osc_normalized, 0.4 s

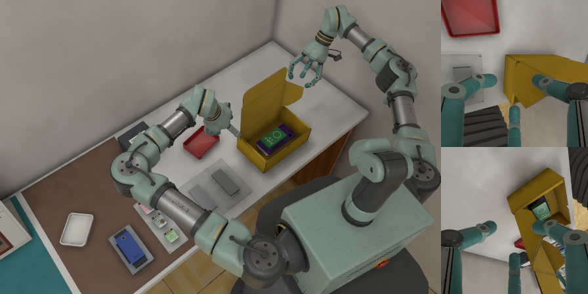R 603 -301 196, -8 45 -89, -59 70 40, 58, tips 0 -37 147, 32 18 147, -32 19 147. L 525 43 196, 12 -43 -89, 72 -58 38, 57, tips 0 36 146, 32 -19 146, -32 -18 147. Base. Camera -135 411 1195, 50 -26 -83, -45 -89 0

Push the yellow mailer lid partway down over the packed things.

[-0.120, 0.244, -0.011, 0.018, -0.020, -0.012, 0.18, 0.000, 0.000, 0.000, 0.000, 0.000, 0.000, 0.000, 0.000, 0.000, -0.003, -0.268, -0.014, -0.010, -0.033, 0.002, 0.20, 0.000, 0.000, 0.000, 0.000, 0.000, 0.000, 0.000, 0.000, 0.000, 0.000, 0.000, 0.000]
